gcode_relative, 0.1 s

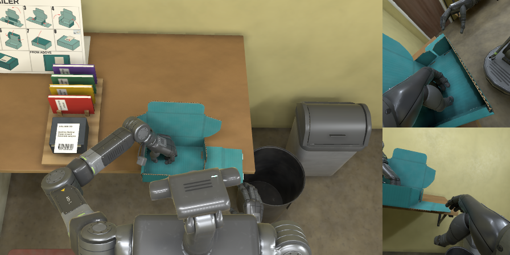R 309 -179 799, 73 38 -57, 68 -29 68, 82, tips 15 -2 124, 21 95 125, 4 96 125, -12 96 122, -28 98 106. L 443 85 820, -1 12 -99, -4 99 12, 23, tips 15 -28 125, 21 -66 125, 4 -66 125, -12 -67 122, -27 -68 110. Base. Camera -318 75 2420, 49 -5 -87, -2 -100 5

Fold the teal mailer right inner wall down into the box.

T1 G91 G1 X1.6 Y0.4 Z-13.3 A-0.2 B-1.4 C-0.3 S59.3
T1 M100 (thumb) 0.1 2.1 0.1
T1 M100 (index) 0.0 -2.2 0.0
T1 M100 (middle) 0.0 -1.8 0.0
T1 M100 (ring) 0.0 -1.6 0.0
T1 M100 (little) 0.0 -1.0 1.0
T2 G91 G1 X0.0 Y0.0 Z0.0 A0.0 B0.0 C0.0 S31.3
